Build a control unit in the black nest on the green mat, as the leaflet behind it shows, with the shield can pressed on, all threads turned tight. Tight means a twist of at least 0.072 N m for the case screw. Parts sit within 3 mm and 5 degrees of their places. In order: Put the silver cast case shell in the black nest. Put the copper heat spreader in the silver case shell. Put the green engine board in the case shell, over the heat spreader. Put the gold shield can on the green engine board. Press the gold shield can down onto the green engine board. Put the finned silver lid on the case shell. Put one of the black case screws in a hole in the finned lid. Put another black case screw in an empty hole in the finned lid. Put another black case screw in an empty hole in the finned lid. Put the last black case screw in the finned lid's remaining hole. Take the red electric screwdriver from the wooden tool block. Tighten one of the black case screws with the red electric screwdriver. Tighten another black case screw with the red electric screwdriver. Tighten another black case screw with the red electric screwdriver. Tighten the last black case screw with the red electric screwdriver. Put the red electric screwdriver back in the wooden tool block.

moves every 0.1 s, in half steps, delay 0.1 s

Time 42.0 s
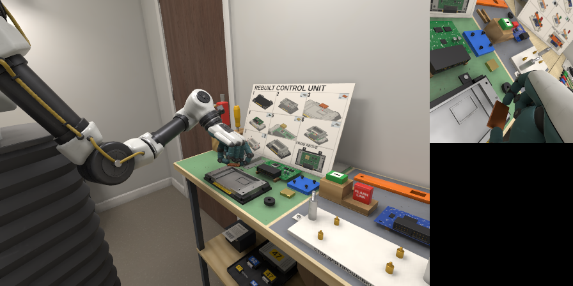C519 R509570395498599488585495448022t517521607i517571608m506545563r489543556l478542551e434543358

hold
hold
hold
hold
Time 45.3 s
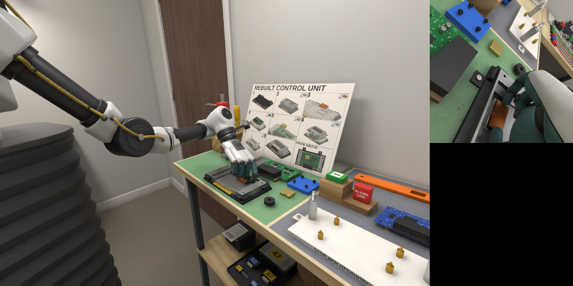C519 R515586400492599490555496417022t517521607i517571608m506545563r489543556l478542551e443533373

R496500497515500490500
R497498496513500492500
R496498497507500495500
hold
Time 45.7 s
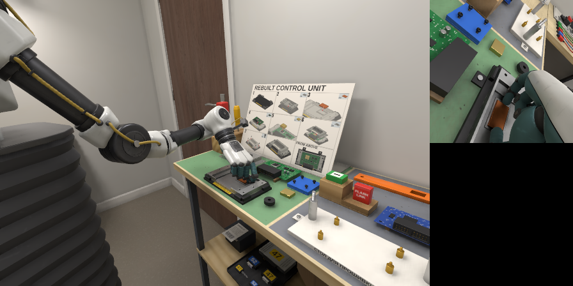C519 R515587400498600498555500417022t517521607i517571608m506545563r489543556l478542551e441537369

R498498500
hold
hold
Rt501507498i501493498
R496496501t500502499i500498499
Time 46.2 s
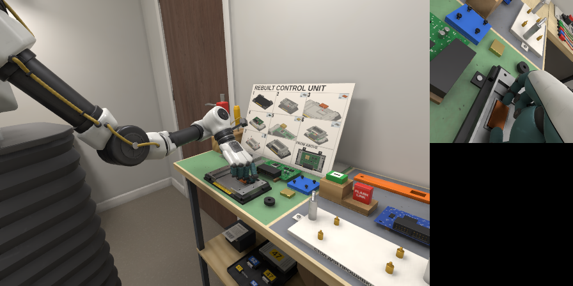C519 R515587400499600499555500417022t517521607i517571608m506545563r489543556l478542551e440537369

Rt500499500i500501500
R496494503t499496500i500504500
Rt497494501i499507500m500500501
Rt499497500m500499505r500498504l500500503
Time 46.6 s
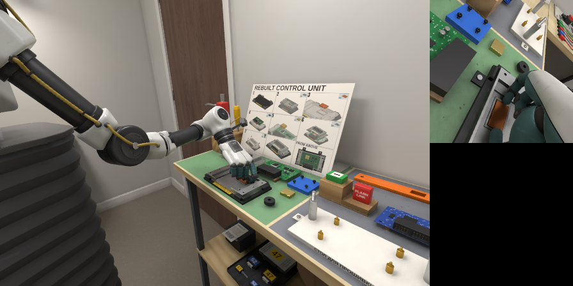C519 R515587400498600499555500417026t517518607i517573608m506545563r489543556l478542551e440537369

R498484500i499503500m500500506r500499504l501498505
R498468498t501501499m500500506r501497504l501497504
R498450498m500499505r500499505l501498504
R498440498m500499504r500499505l500499504
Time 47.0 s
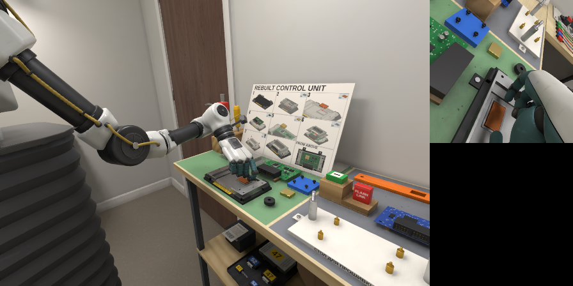C519 R515583400499600499555500417030t516517607i516577608m506545570r490540561l479540556e440537369

R498442500m500499503r500501503l500500502
R498454500r500500502l500500502
R498474500m500500501
R498488500
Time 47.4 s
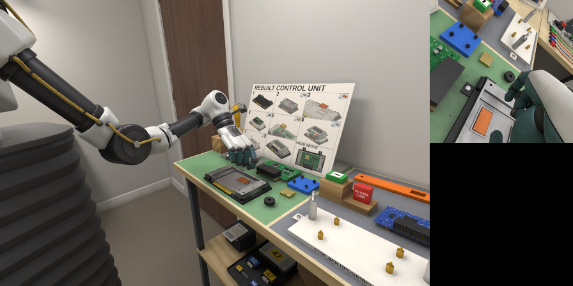C519 R515573400499600499555500417029t516517607i516577608m506544574r490540566l478539559e442536369

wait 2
Rt500500501i500501502m500500501
Rt501496508i500507510m500501512
Rt502486515i502517516m499514535
Rt500477515i504523513m499536546
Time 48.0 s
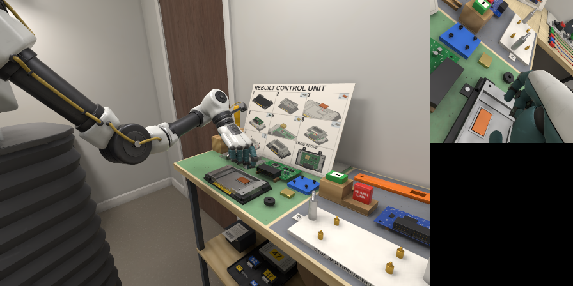C519 R515573400498600499555500417031t516516610i516580612m506543577r490540566l478539560e442536369

Rt499478508i507518505m501557536
Ri504507500m501548515
Rt498494499i504502500m501528502
Rt499497499
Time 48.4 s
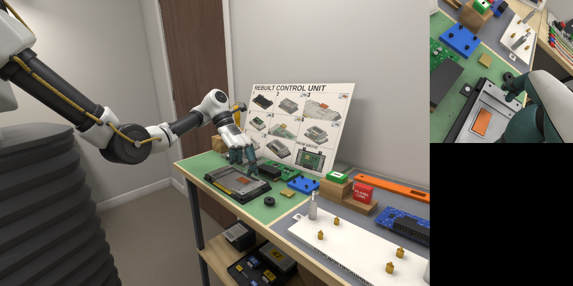C519 R515573400498600499555500417094t516491624i522602625m506597626r490540566l478539560e442536369

Ri502504499
R498494500500496500500t499513501i500488501m500489500
R502490502498490500500t499512501i500486501
R506488503496482499500t500514501i500488500m500489500
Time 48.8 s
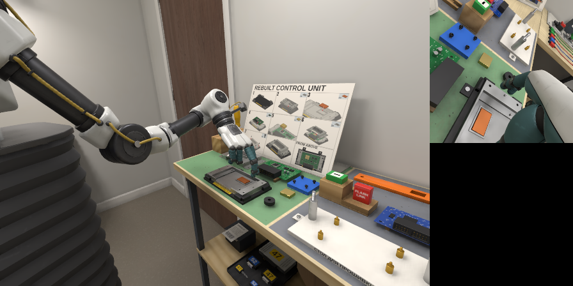C519 R515573400498600499557500418088t515495625i523597626m506600626r490540566l478539560e442536369

R511490506494474501500t500511500i500491500m500489500
R513494508492466501500t500512500i500489500m500488500
R515494508490462501500t500510500i500490500m500488500
R515496510490462501500t500503500i500497500m500495500
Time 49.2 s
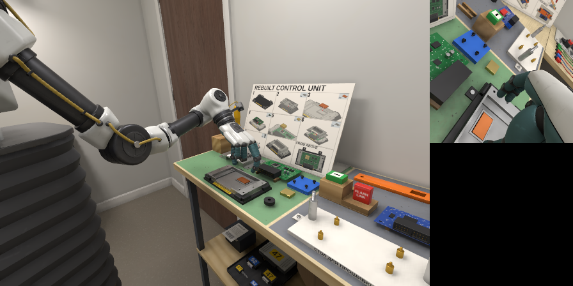C519 R518572401498600494571497430059t515510625i524583626m506585626r490540566l478539560e441537368

R517494510490462501500t500503500i500498500m500496500
R517494508492460501500t500503499i500497499m500498499l501500499
R515496508492460503500t500501500i500499500m500498500l501500500
R515496508490460501500t500504500i500497500m500497500
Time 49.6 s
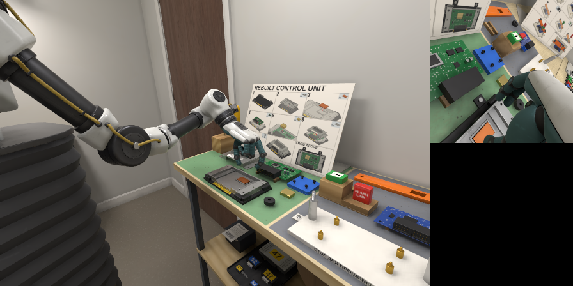C519 R521571403499599487586494448050t515514624i523579625m506580625r490540566l479539560e441537367

R515496510490462501500t500499500i500501500m501500500
R515496508490462501500
R515496508492460501500
R513496508492460501500
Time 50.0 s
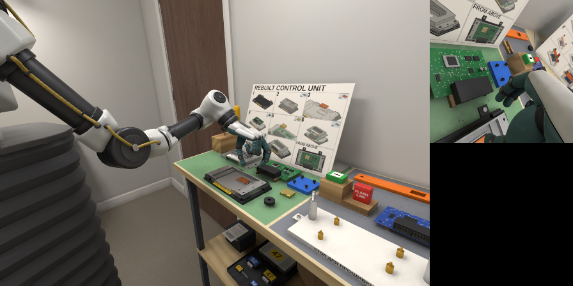C519 R525571404502598480596493474049t515515624i524579625m507579625r490540566l479539560e442538365

R515494508490460501500
R515494508490462501500
R515496508490462501500
R513496510492460503500
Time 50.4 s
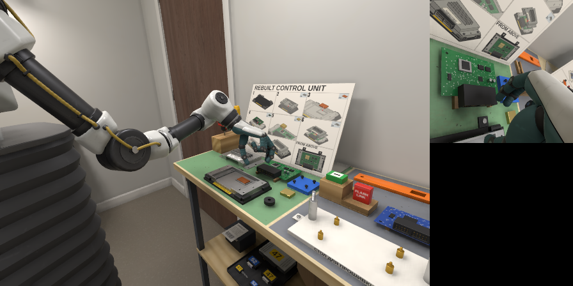C519 R529571406508596474600493505050t515514624i524579625m507579625r490540566l479539560e443538362

R513496508492460503500
R515494508492460501500
R515494508490462501500
R515496508490462501500
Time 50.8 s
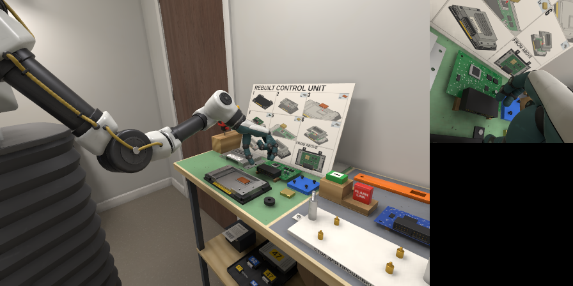C519 R533571407514595471595496532050t515514624i524579625m507579625r490540566l479539560e445538360

R515500508492464501500
R515506508494470501500
R515512508496478501500
R513510506498486500500
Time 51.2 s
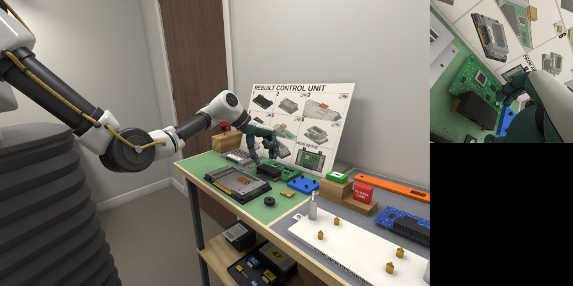C519 R536572409520593469585499553050t515514624i524579625m507579625r490540566l479539560e447537359

R506506503
hold
R496496499
hold
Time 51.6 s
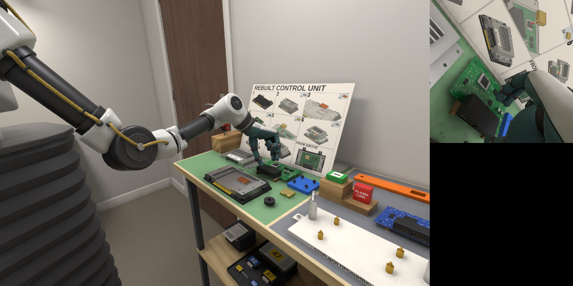C519 R538574410521593470583500556050t515514624i524579625m507579625r490540566l479539560e448536359

R496498499
R498510500498500500500
R500524502
R500528502
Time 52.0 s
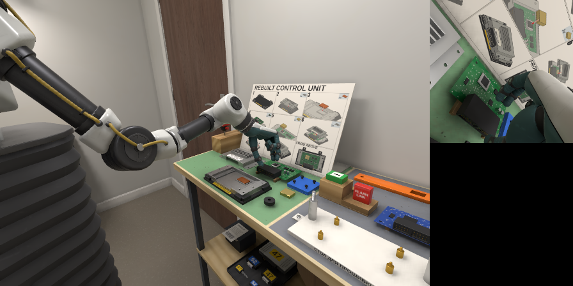C519 R538575410521593469583500556050t515514624i524579625m507579625r490540566l479539560e448536359

R498524502
R496522499
R496520499
hold
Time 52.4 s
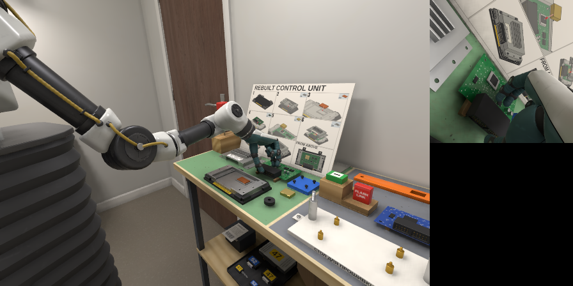C519 R538581410521593469583500556050t515514624i524579625m507579625r490540566l479539560e447537360

hold
hold
Rt500512500i500488500m500488500
hold
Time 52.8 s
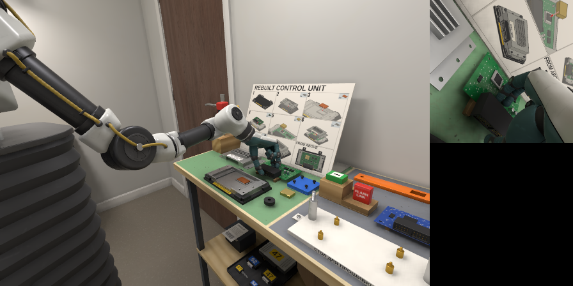C519 R538582410521593469583500556050t515514624i523579625m507579625r490540566l479539560e447537360

Rt500511500i500488500m499488500
R496500497t500498500i500495500m499500500
Rt501512498i500495499m499495498r500500499l500500499
R496500497t503526492i499490497m500489495r500500497l500500497
Rt504537486i498484494m500484493
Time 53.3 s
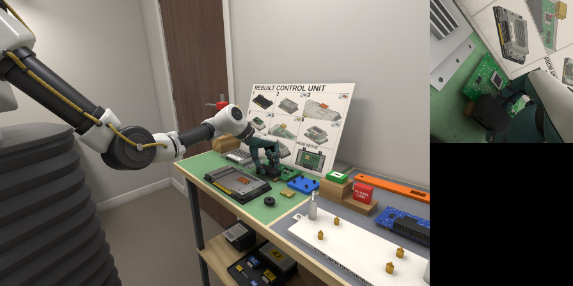C519 R538582410521593469583500556032t515522625i523569626m506569625r490540565l479539559e447537360

Rt504535487i498484495r500500497l501500497
Rt504535487i498482495m499482493r500500497
Rl501501498
Rr500500497l500500498
hold
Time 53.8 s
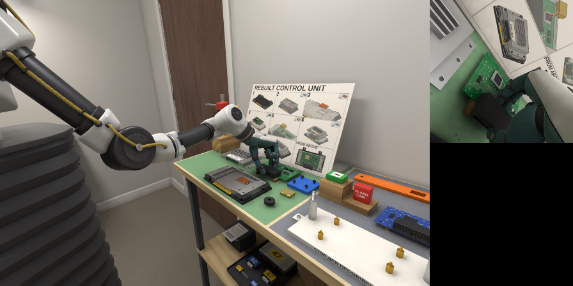C519 R538582410521593469583500556030t515524624i523568625m507569625r490540560l479540554e447537360

Rr500501497l500500498
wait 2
R498486500r500501498l500501499
R494472497
R485454494t503532489i499484495m499484494r500501499l500501499
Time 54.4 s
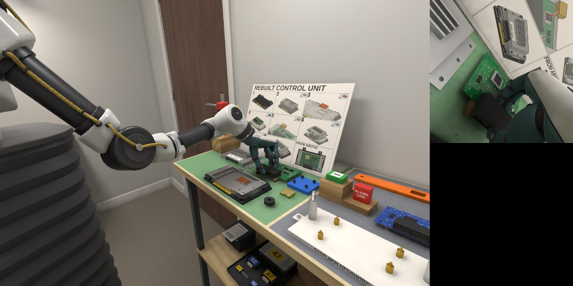C519 R538581410521593469583500556030t515524624i523569625m507569625r490541557l478540552e447537360

R465448487t502525493i499487497m499487496r499501499l500501499
R436460478t502526491i499486496m499486495r499502499
R414478466t502530489i498485495m499484494
R398492462t503533488i498483495m499482493
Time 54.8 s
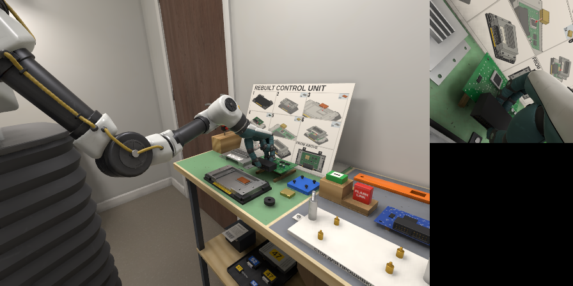C519 R532574408521593469583500556030t515524624i524569626m506569625r490542556l478541551e444540355

R398494460t503535487i498482494
R400496463t504535487
R406498465
R425502472
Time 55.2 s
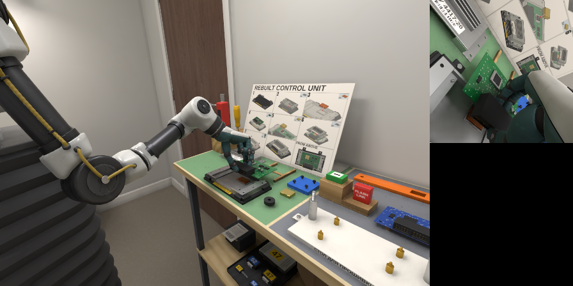C519 R510573399521593469583500556030t514524624i524568625m506569625r490543556l478542551e427548342

R442506480
R463510487
R475512493
R486510496
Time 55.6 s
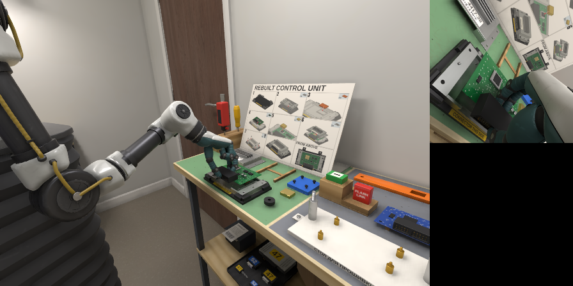C519 R500575395521593469583500556030t514524624i524568625m506569625r490543556l478542551e419550339

hold
hold
hold
hold
hold
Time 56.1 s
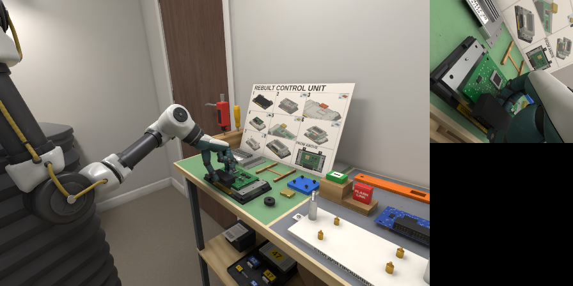C519 R499576395521593469583500556030t514524624i524568625m506569625r490543556l478542551e418550338

hold
R498498502
hold
hold
R498496502
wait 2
R500500502500502498500
R499504504500504498500
R497508504
R497508504
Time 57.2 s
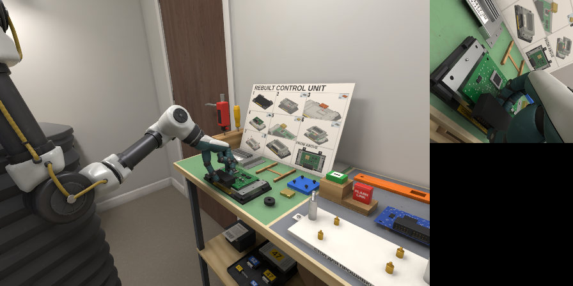C519 R499577395521593469583499555030t514524624i524568625m506569625r490543556l478542551e418550339

R498510502
R498508500
R498508500
R498508500
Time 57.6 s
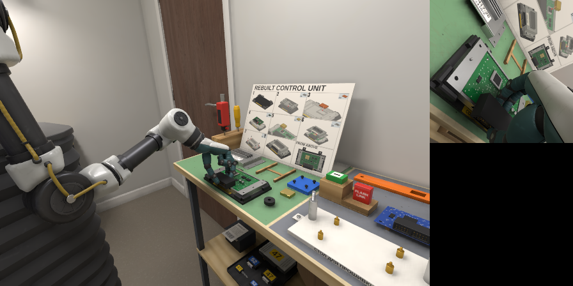C519 R499579396521593469584499555030t514524624i524568625m506569625r490543556l478542551e417550339

hold
hold
R498498502498500500500t504527491i498487496m500487495
R498496502t501510498i499495499m500495499
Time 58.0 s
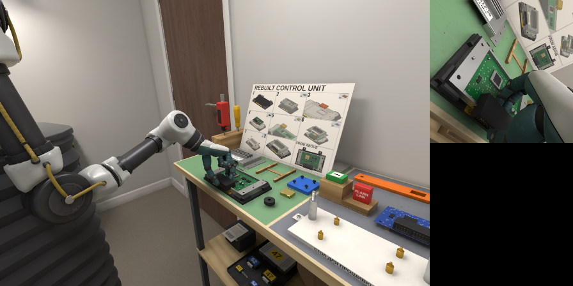C519 R499580396521593469584499555030t514523624i524568625m506568625r490543556l478542551e417550339

Rt500499500i500501500m500501500
Rt500497500i500503500m499503500
Rt500496500i500505500m500505500
R500494500t500494500i500508500m500508500r500498504l501499504
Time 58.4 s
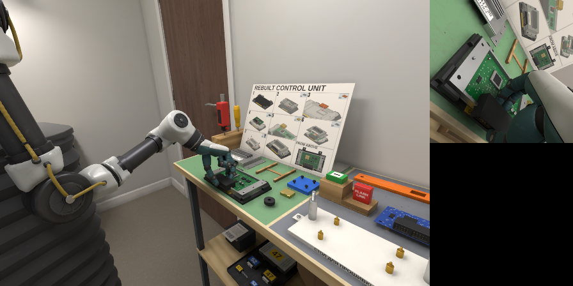C519 R499580396521592468584499555034t515521625i524570625m506570626r490543556l478542551e417550339

R500482500t500496500i500505500m500505500r500499504l500499503
R500470502t500499500r500498507l501498506
R498462502r500500504l500500503
R498462502r500500503l500500503
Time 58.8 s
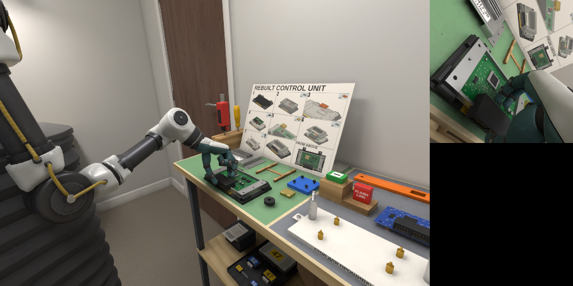C519 R499577396521592468584499555045t515517624i524576625m506577626r490541562l478540556e418550340

R498472502r500500502l500500502
Rr500500502
hold
Rr500500501l501500501
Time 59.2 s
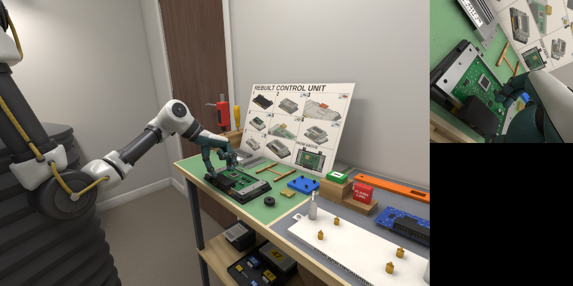C519 R499573396521592468584499555045t515517624i524576625m506577626r490541565l478540559e419550341

Rr500499501
Rt500499500i499501500m500499499
Rt500493501i498509502m499489495
Rt500483501i495519501m499475479
Rt500476499i494524498m500470460
Rt501478498i494519497m500481462
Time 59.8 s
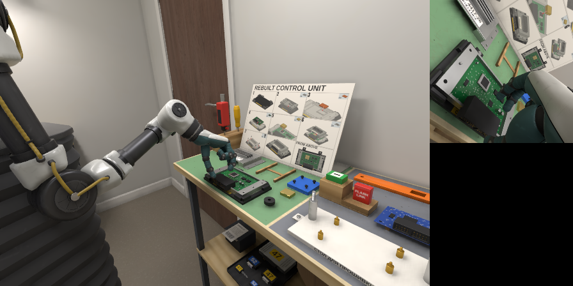C519 R499573396521592468584499555054t514505626i520591627m505556611r490540566l479540559e419550341

Rm501492476l500499500
Ri498504499m501499489
Rm501499494
Rm500500496
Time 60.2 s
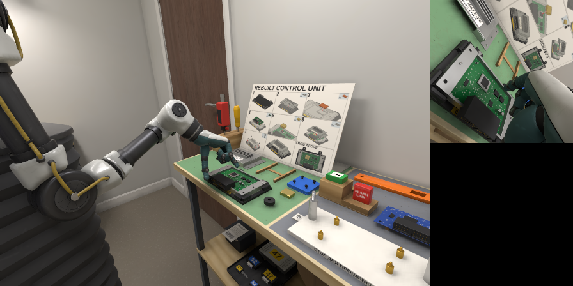C519 R499573396521592468584499555072t515488623i516606624m506544577r490540566l478539559e419550341

hold
hold
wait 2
R504494499504506499500t500508502i500495502
R513490496508512499500t500518502i500488502
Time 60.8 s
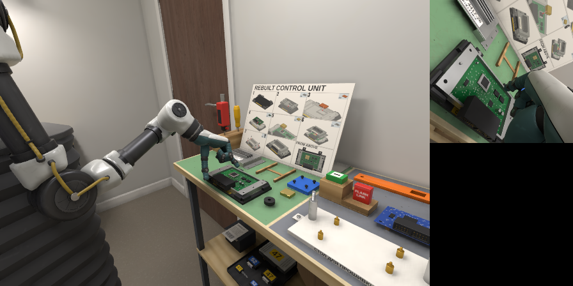C519 R499573396521592468584499555072t516488623i515606624m506543574r490540566l478539559e419550341

R523492491512522498500
R530494488517530496500t499512500i499488500
R534498484519534496500t499510500i499490500
R536498485521536497500t500512500i500489500
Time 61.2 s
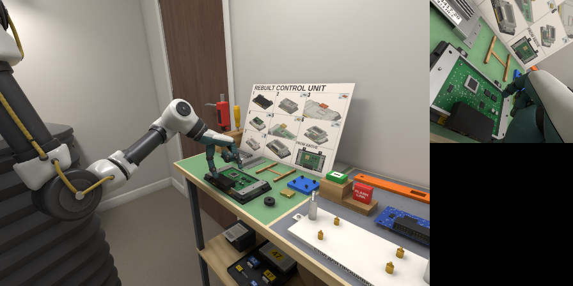C519 R504572394518595474591493540045t515507625i515590626m506543574r490540566l478539559e422549339

R536498485521536497500t500505500i500489500
R536498485523536497500t500503500i500491500
R536496485523536495500t500501500i500495500
R536496485521536495500
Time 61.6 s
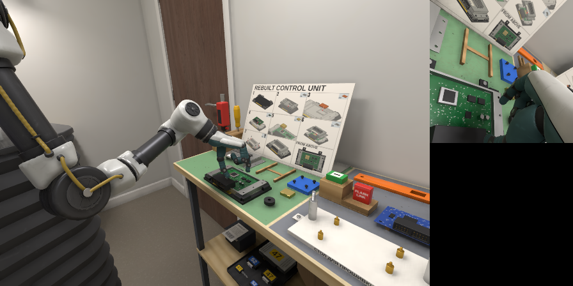C519 R512572391515598484598487515031t515515625i515577626m506543574r490540566l478539559e428548336

R536496487521536495500t500499500i500498500
R536498487521536497500t501506499i501492499m500500499l501501499
R536498485521536497500t500502500i500500499m500501500l501500500
R536498485521536497500i500502500
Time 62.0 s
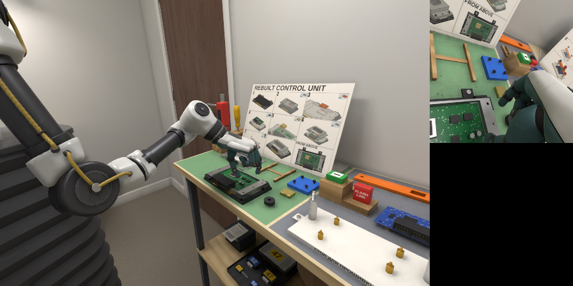C519 R520573388515599496598484485025t515518624i516572625m506543574r490540566l479539559e435545335

R536498485521536497500m500500501
R534498484521536497500
R534498484521536495500
R534498486521536495500
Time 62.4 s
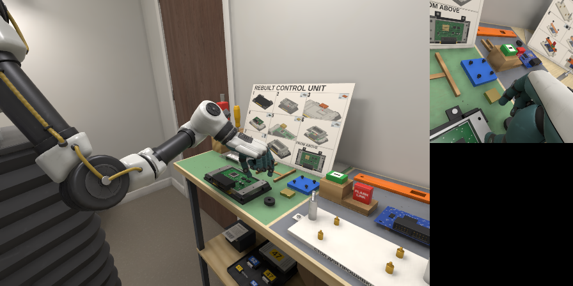C519 R527573386517598505591486462028t515517625i515576626m506544575r490540566l479539559e439544335

R534498486521536497500
R534496484521536497500
R534498484523536497500
R534500484521536497500
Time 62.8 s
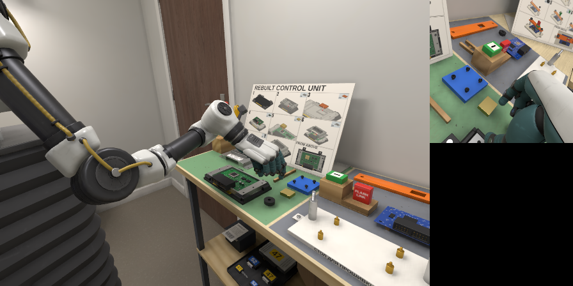C519 R534573383522596515579491439028t515517625i515576626m506543575r490540566l479539559e444541336

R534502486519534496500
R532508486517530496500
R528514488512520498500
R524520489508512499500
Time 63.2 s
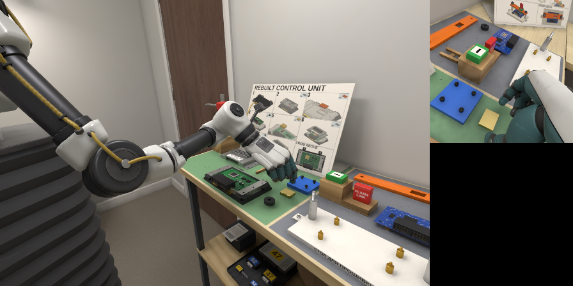C519 R541575380529593521563498423028t515517625i515576626m506543575r490540566l479539559e449539338

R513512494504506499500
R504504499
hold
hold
